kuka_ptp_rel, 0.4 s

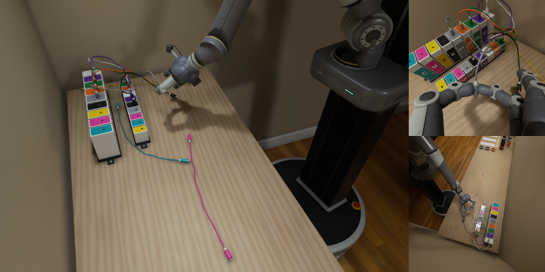R joints 31 37 1 120 26 -29 102, 604 -358 145, 55 -47 -69, -76 -62 -19, 5, tips 0 -17 157, 30 94 176, 0 11 159, -30 95 176. Torso joints 834. Base. Camera 929 532 813, -35 -62 -70, -87 50 0

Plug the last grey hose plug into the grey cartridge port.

PTP_REL {A1 -3.09, A2 6.56, A3 -0.76, A4 -1.96, A5 7.67, A6 -22.44, A7 6.49}
GRIP(0.0)
